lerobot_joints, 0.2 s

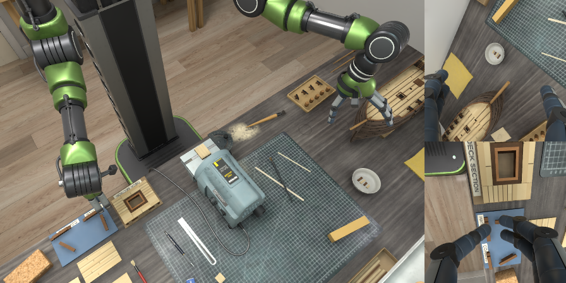R joints 19 -3 83 -15 -112 -21, 363 -347 84, 10 -5 -99, 99 3 10, 11, tips 0 -14 144, 12 14 146, -12 14 146. L joints 15 26 73 11 -110 16, 657 354 253, 45 12 -88, -75 -49 -45, 126, tips 0 75 145, 12 -74 147, -12 -74 147. Torso joints 843. Base. Camera 809 -265 934, -42 31 -85, 59 81 0
{"right_j1.pos": 19.1, "right_j2.pos": -3.1, "right_j3.pos": 83.4, "right_j4.pos": -14.7, "right_j5.pos": -111.5, "right_j6.pos": -21.4, "right_grip.pos": 9, "right_thumb_x.pos": 0.0, "right_thumb_y.pos": -14.4, "right_thumb_z.pos": 144.5, "right_index_x.pos": 11.5, "right_index_y.pos": 13.8, "right_index_z.pos": 145.8, "right_middle_x.pos": -11.5, "right_middle_y.pos": 14.0, "right_middle_z.pos": 145.7, "left_j1.pos": 14.9, "left_j2.pos": 26.4, "left_j3.pos": 72.9, "left_j4.pos": 11.0, "left_j5.pos": -109.6, "left_j6.pos": 16.2, "left_grip.pos": 100, "left_thumb_x.pos": 0.0, "left_thumb_y.pos": 75.2, "left_thumb_z.pos": 145.4, "left_index_x.pos": 11.5, "left_index_y.pos": -74.1, "left_index_z.pos": 146.5, "left_middle_x.pos": -11.5, "left_middle_y.pos": -74.1, "left_middle_z.pos": 146.5, "t1.pos": 842.6, "forward.pos": 0.0, "left.pos": 0.0, "turn_left.pos": 0.0}

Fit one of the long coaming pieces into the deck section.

{"right_j1.pos": 31.7, "right_j2.pos": 1.6, "right_j3.pos": 78.5, "right_j4.pos": -21.0, "right_j5.pos": -108.2, "right_j6.pos": -35.3, "right_grip.pos": 2, "right_thumb_x.pos": 0.0, "right_thumb_y.pos": -13.4, "right_thumb_z.pos": 144.5, "right_index_x.pos": 11.5, "right_index_y.pos": 12.8, "right_index_z.pos": 145.8, "right_middle_x.pos": -11.5, "right_middle_y.pos": 13.0, "right_middle_z.pos": 145.7, "left_j1.pos": 14.8, "left_j2.pos": 26.4, "left_j3.pos": 72.8, "left_j4.pos": 10.9, "left_j5.pos": -109.6, "left_j6.pos": 16.3, "left_grip.pos": 100, "left_thumb_x.pos": 0.0, "left_thumb_y.pos": 75.2, "left_thumb_z.pos": 145.4, "left_index_x.pos": 11.5, "left_index_y.pos": -74.1, "left_index_z.pos": 146.5, "left_middle_x.pos": -11.5, "left_middle_y.pos": -74.1, "left_middle_z.pos": 146.5, "t1.pos": 842.5, "forward.pos": -0.1, "left.pos": 0.0, "turn_left.pos": 0.0}
